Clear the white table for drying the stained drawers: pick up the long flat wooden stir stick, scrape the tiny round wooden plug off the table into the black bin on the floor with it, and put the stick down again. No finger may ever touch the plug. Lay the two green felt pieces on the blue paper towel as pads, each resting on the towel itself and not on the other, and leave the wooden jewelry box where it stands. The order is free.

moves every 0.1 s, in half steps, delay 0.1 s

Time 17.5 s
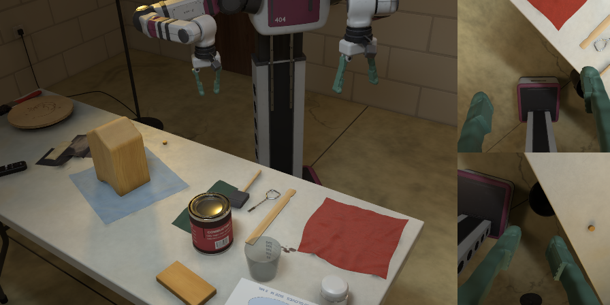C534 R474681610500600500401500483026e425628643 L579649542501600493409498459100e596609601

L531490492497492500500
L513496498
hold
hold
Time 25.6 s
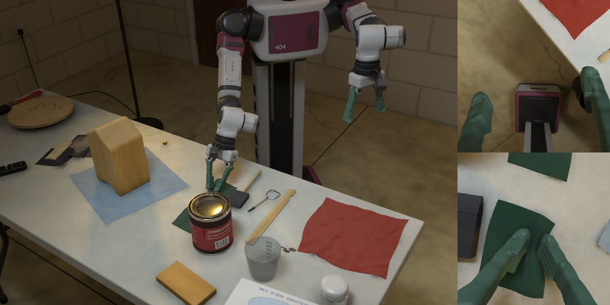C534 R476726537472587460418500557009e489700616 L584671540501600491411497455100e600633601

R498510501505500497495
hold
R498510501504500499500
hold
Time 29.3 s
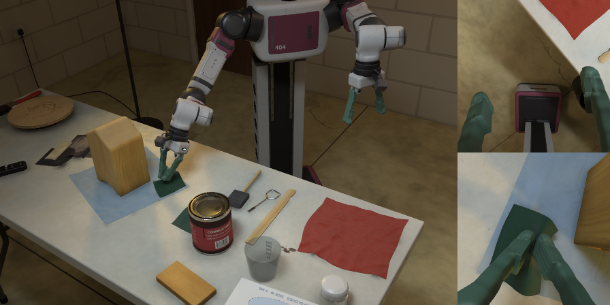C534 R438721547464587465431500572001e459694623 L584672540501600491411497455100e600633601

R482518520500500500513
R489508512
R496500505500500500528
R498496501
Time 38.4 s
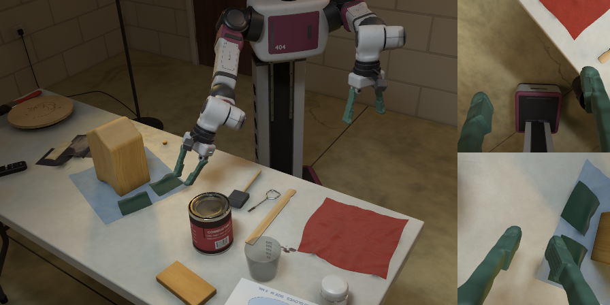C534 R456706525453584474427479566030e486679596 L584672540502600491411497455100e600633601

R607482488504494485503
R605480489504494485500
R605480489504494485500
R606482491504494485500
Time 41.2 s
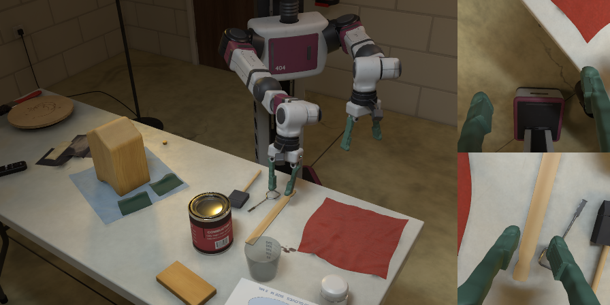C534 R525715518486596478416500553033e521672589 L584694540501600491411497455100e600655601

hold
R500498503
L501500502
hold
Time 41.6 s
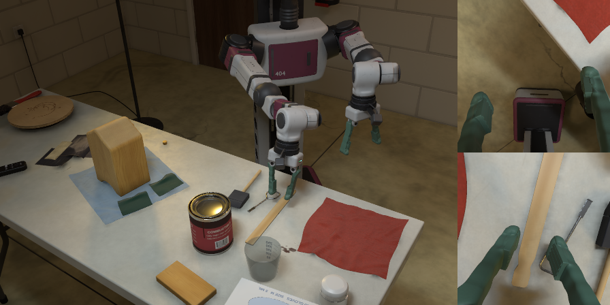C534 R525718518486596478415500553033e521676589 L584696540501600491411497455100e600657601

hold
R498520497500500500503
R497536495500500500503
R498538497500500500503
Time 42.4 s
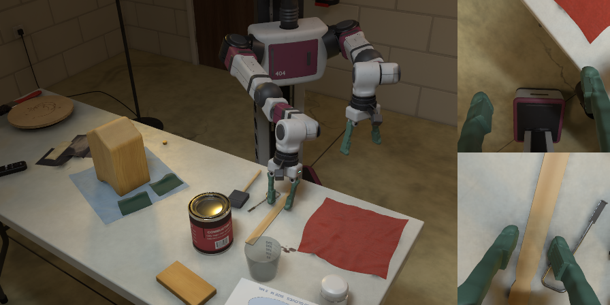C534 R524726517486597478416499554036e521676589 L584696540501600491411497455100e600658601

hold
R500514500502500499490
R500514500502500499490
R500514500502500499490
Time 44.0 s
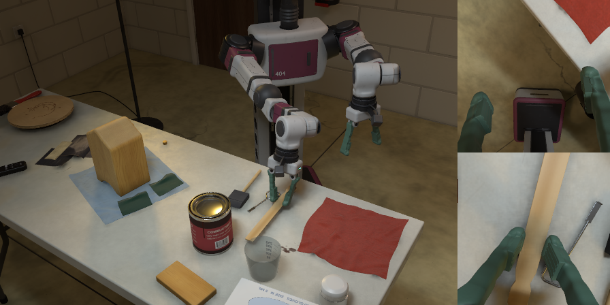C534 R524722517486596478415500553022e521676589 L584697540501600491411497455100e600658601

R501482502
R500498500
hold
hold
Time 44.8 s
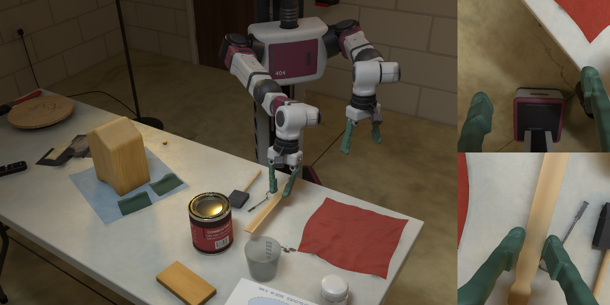C534 R524715517486597478416500554022e521672589 L584695540501600491411497455100e600656601

R500456503e500458500 L501456502e498456501
R501446502e500452500 L500446500e498446501
R500448500e500450500 L500446500e496444501
R500454500e500454500 L500454500e498454501
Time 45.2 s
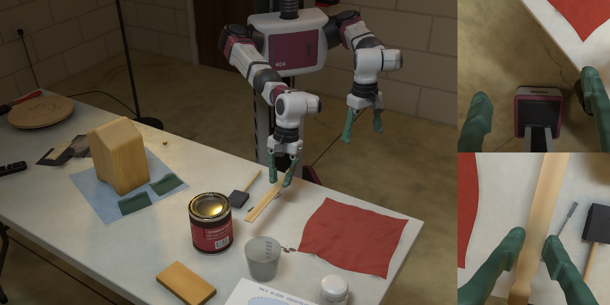C534 R524705517486597478416500554022e521662589 L584685540501600491411497455100e600646601

R500460500e500458500 L500460500e500460500
R500458500e500458500 L500458500e498458501
R500460500e500460500 L498460501e498460501
R498464501e500464500 L498464501e500466500
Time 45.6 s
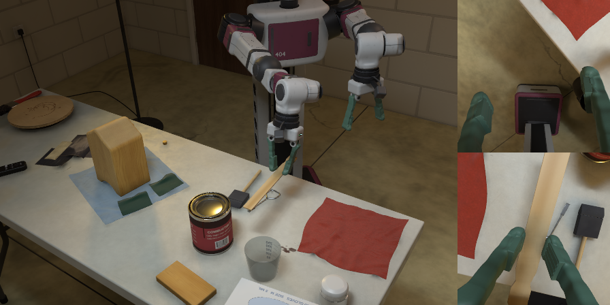C534 R524695517486597478416500553022e521652588 L584675540501600491411497455100e600636601

R500462503e500462500 L500462500e500462500
R501458502e500458500 L500458500e500458500
R500456500e500454500 L501456502e500456500
R500456500e500454500 L501458502e500458500
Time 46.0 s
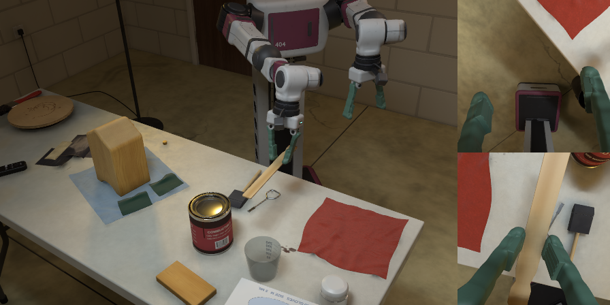C534 R524687517486597478416500554022e521644589 L584667540501600491411497455100e600627601

R500456500e500456500 L500458500e500458500
R500462500e500460500 L500462500e500464500
R500474500e500468500 L500472500e500474500
R501486502e500482500 L500486500e500486500
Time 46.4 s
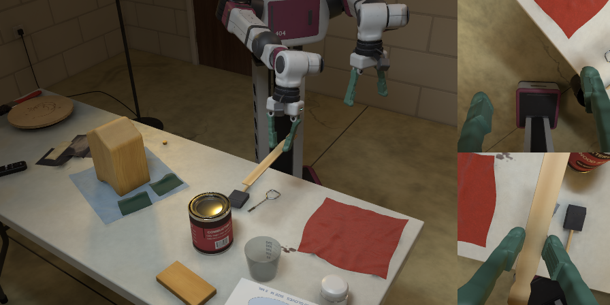C534 R524677517486596478416500553022e521634588 L584657540501600491411497455100e600618601

hold
hold
hold
hold
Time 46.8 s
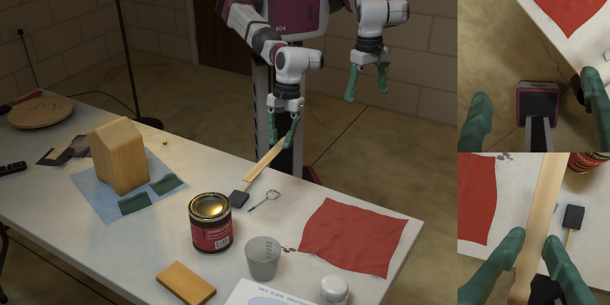C534 R524675517486597478416500554022e521632589 L584655540501600491411497455100e600616601

hold
R477502502498488501500
R452506502497474500500
R437510505496468498500
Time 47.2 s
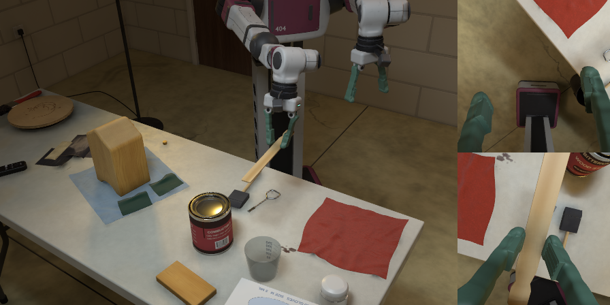C534 R521675517487596476412500548022e519635589 L585655540501600491411497455100e600616601

R432510504496466501500
R433510506496464501500 L498498501
R436508506496464501500
R438510509494466499500
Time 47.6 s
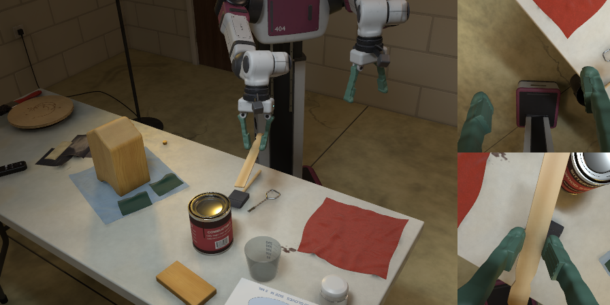C534 R506678518495595470403502522022e506650590 L584655540501600491411497455100e600616601

R440512513494466499500
R442514519497466500500
R443516523497466500500
R439522535497472500500
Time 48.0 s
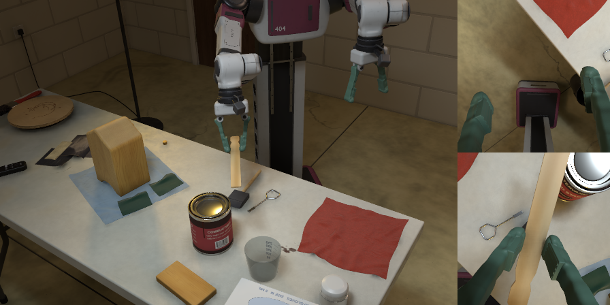C534 R493681522504594467400503496022e491658593 L584655540501600491411497455100e600616601

R434528549497478500500
R433532562497480500500
R435536571497480500500
R437538574499480498500
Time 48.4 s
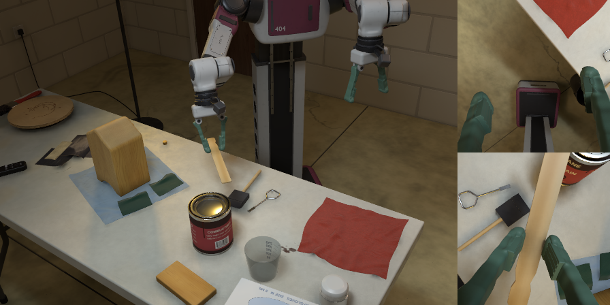C534 R479687533510593465403502478022e472667603 L584655540501600491411497455100e600616601

R440538574499480498500
R441538576497480500500
R441540579497480500500
R441538579499480498500
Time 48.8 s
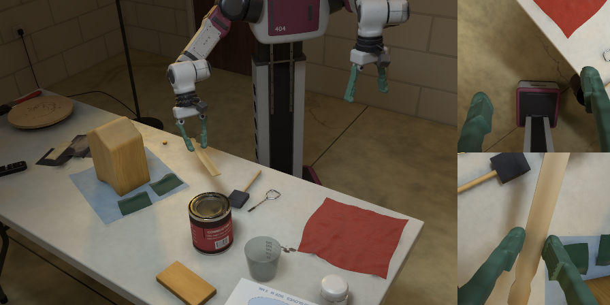C534 R465696550515592465407501463022e450670623 L584655540501600491411497455100e600616601

R441538576499480498500
R441538576499480498500
R441538576497480500500
R439538577497480500500
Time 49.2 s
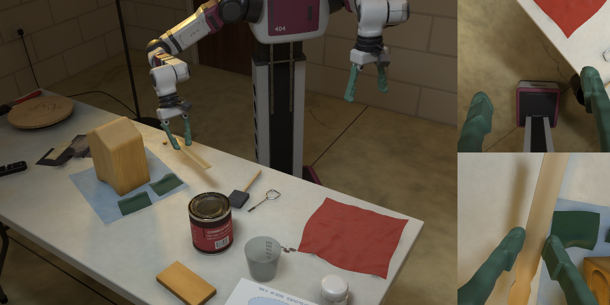C534 R452705568522592467414501448022e431657645 L584655540501600491411497455100e600616601

R439538577497480500500
R441536573497480500500
R445536568497482500500
R463534551498488501500
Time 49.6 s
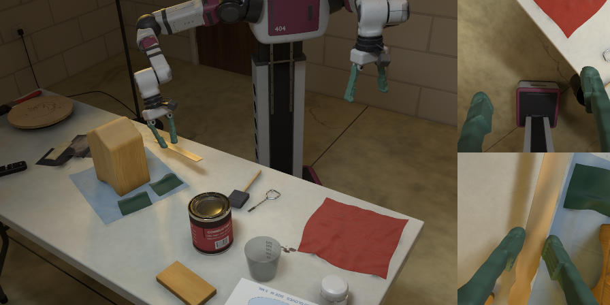C534 R439713584527591468423500436022e424639658 L584655540501600491411497455100e600616601

R480534531498492501500
R494534516
R504532509
R504520502501500502500
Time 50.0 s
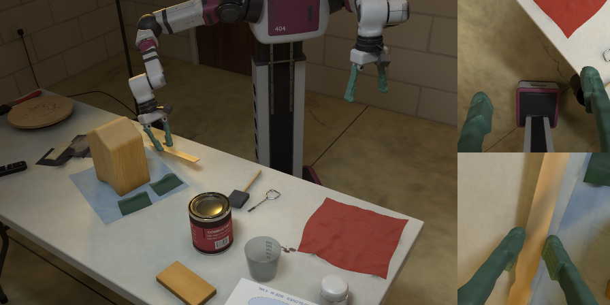C534 R435720591529590468427500432022e424641663 L584655540501600491411497455100e600616601

hold
hold
hold
hold
R515498514
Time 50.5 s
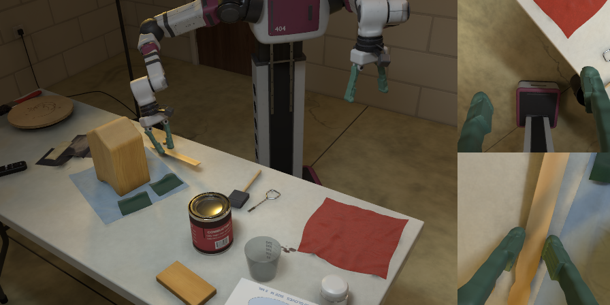C534 R435723591528591469427499432022e425645664 L584655540501600491411497455100e600616601

R530500528
R534500535
R536500533
R536500533
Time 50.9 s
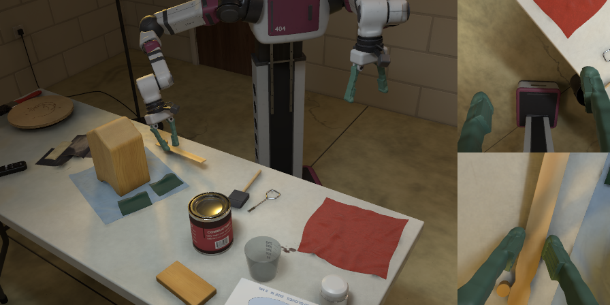C534 R439723595528591469427499432022e424643668 L584655540501600491411497455100e600616601

R535500532
R532500529
R527500525
R522500521
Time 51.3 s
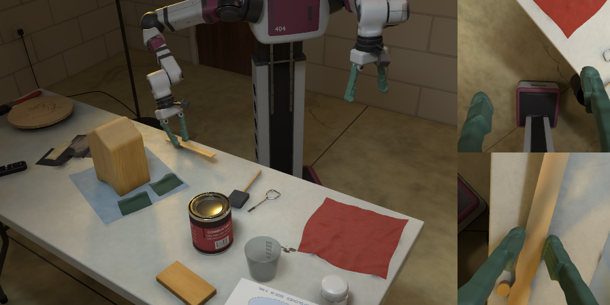C534 R448723603528591469427499432022e425642674 L584655540501600491411497455100e600616601

R520500518
R518500515
R516500516
R510500510
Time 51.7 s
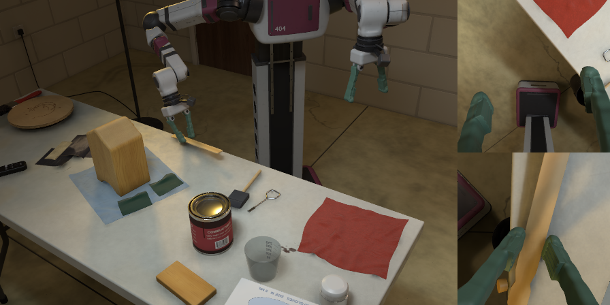C534 R453723607528591469427499432022e426643678 L584655540501600491411497455100e600616601

hold
hold
hold
hold
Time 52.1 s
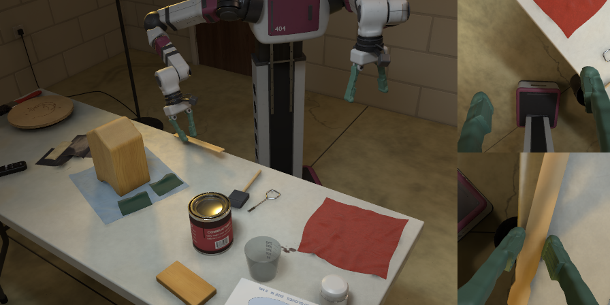C534 R454723608528591469427499432022e426643679 L584655540501600491411497455100e600616601

hold
hold
hold
hold
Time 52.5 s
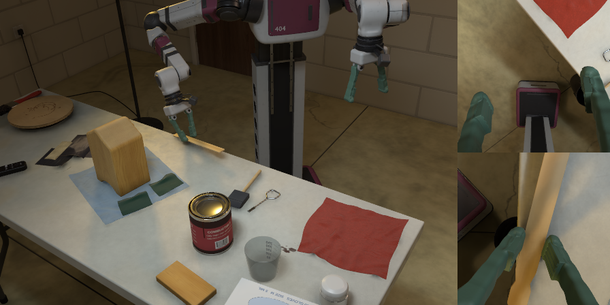C534 R454723608528591469427499432022e426643679 L584655540501600491411497455100e600616601

hold
hold
R502478496
R505456487500504500500
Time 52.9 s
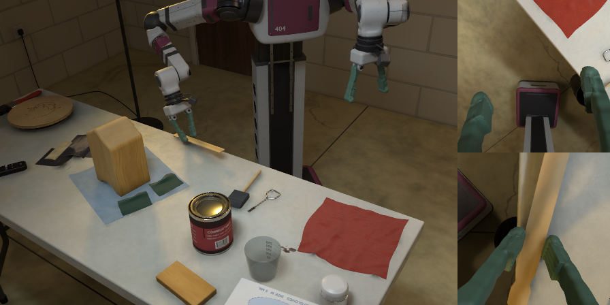C534 R454723608528591469427499432022e426643679 L584655540501600491411497455100e600616601

R519456455502510499500
R532464424502516499500
R536466409503520500500
R536468406503520500500
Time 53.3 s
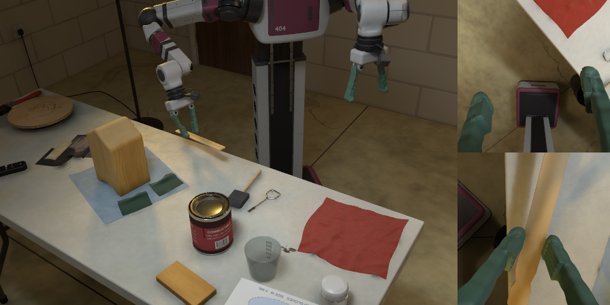C534 R457715601527591468423500436022e424640670 L584655540501600491411497455100e600616601

R536468406502520499500
R537466407501520502500
R537466407501520502500
R536466406503522500500
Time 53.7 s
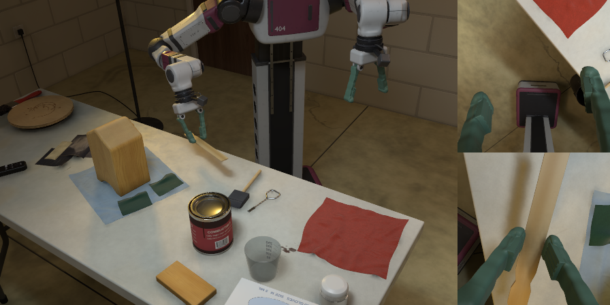C534 R466707578521592466413502450022e433663654 L584655540502600491411497455100e600616601

R536466406503522500500
R537466407501520502500
R537466407501520502500
R537466407501520502500
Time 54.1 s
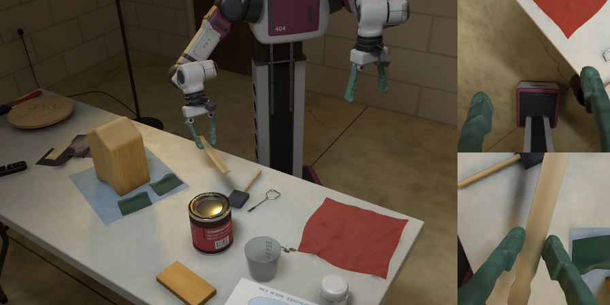C534 R474699557516593465406503465022e452676630 L584655540502600491411497455100e600616601

R541466410501522502500
R548466415501522502500
R551470430502522503500
R553474443502526503500
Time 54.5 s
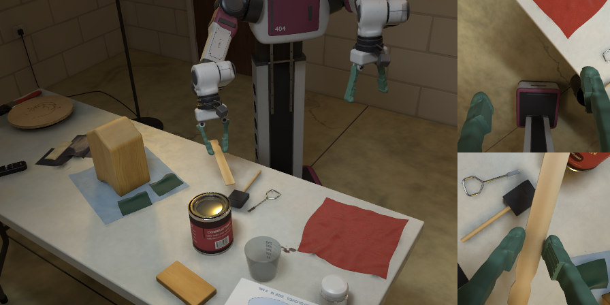C534 R484692537510593466402504480022e473673608 L584655540502600491411497455100e600616601

R554478455501530502500
R552482463501534502500
R555484471503536500500
R560484475503536500500
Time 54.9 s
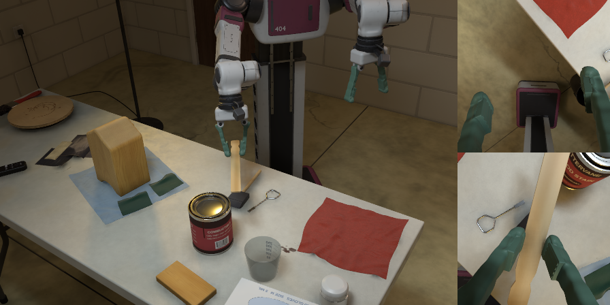C534 R496687526502595468400503503022e492665597 L584655540502600491411497455100e600616601

R565484478504536502500
R569486483506536501500
R570486485504536499500
R567486484503534500500
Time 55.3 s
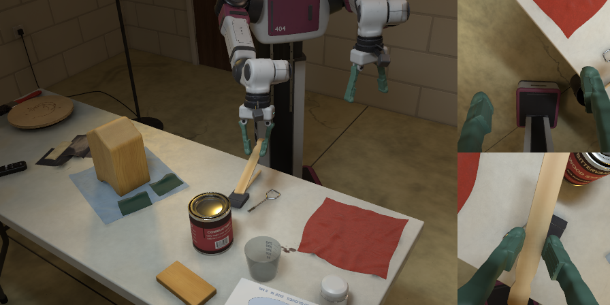C534 R511684521492596473405501531022e508655592 L584655540502600491411497455100e600616601

R558488486503530500500
R546490489502524499500
R525496494502514499500
hold
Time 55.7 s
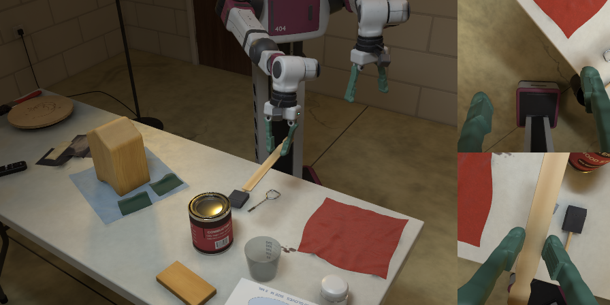C534 R524681518486596477415500552022e520638590 L584655540501600491411497455100e600616601

R498500501
hold
hold
hold
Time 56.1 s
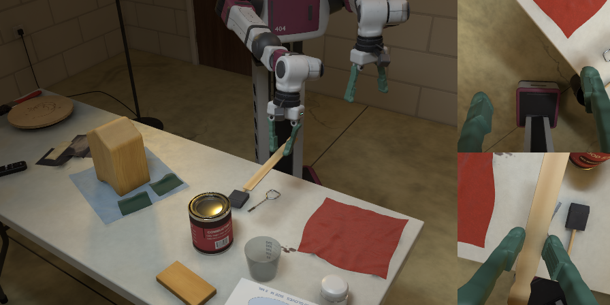C534 R525681518486597478416500554022e521636589 L584655540501600491411497455100e600616601

R500506500e500506500 L501506502e498504501
R500518500e500518500 L500518500e498516501
R500530500e500530500 L500530500e500530500
R500540500e500538500 L500540500e500540500
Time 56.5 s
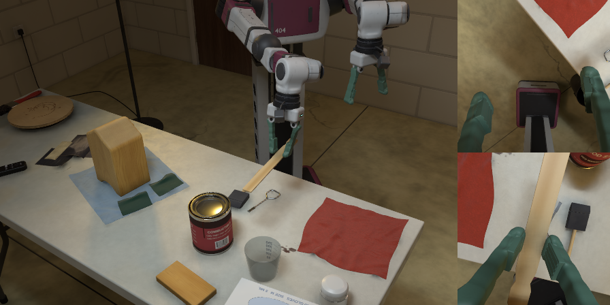C534 R525683518486597478416500554022e521638589 L584657540501600491411497455100e600618601

R500550500e501544502 L500550500e500550500
R500550500e501544502 L500550500e500552500
R500544500e500542500 L500544500e500546500
R500538500e500540500 L501538502e500540500
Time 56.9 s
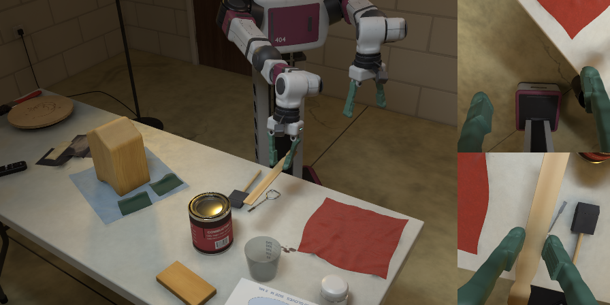C534 R524692518486597478416500554022e521647589 L584666540501600491411497455100e600629601

R500538500e500540500 L500538503e500540500
R500538500e500540500 L500538500e498540501
R500542500e500542500 L500542500e498542501
R500542500e500542500 L500542500e500542500
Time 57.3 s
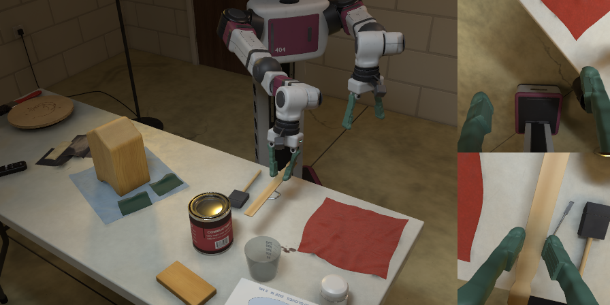C534 R525703518486597478416500554022e521656589 L584677540501600491411497455100e600638601

R500540500e500542500 L500542500e500542500
R501540502e500542500 L500540500e498540501
R501540502e500540500 L500540503e500540500
R500536500e500536500 L500534500e500536500
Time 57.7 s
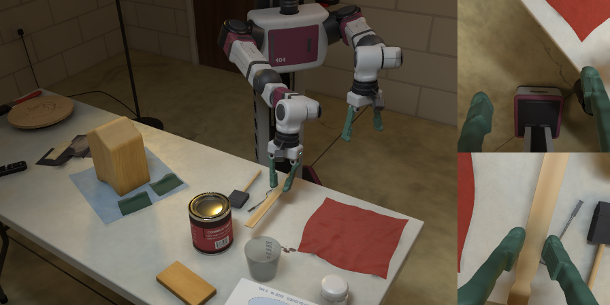C534 R525712518486597478416500554022e521666589 L584686540501600491411497455100e600647601

R500534500e500536500 L500534500e498532501
R500528500e500536500 L501528502e498528501
R500516500e500526500 L500518500
hold
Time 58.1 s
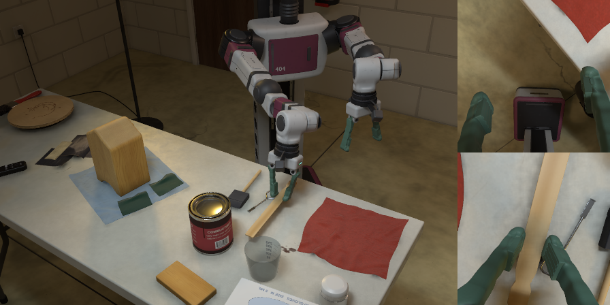C534 R525720518486597478416500554022e521674589 L584694540501600491411497455100e600655601

hold
hold
hold
hold
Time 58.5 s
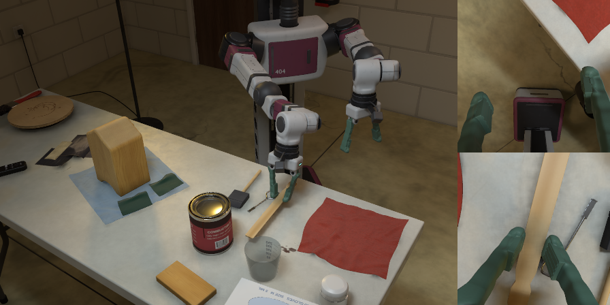C534 R525720518486597478416500554022e521675589 L584694540501600491411497455100e600655601

R499514498
R497524500
R499526498
R499524498
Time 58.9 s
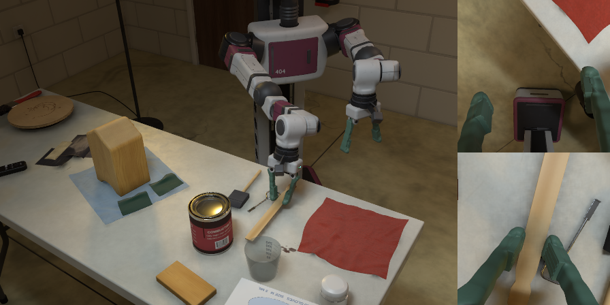C534 R524723518486597478416500554022e521675589 L584695540501600491411497455100e600656601

R499512498
R500504500
hold
hold
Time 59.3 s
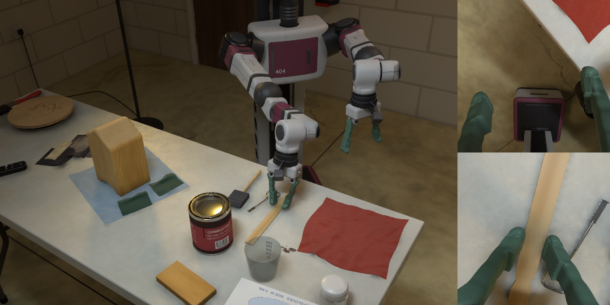C534 R524726517486597478416500554022e521676589 L584695540501600491411497455100e600656601

R500502500500500500513
hold
hold
L500500500
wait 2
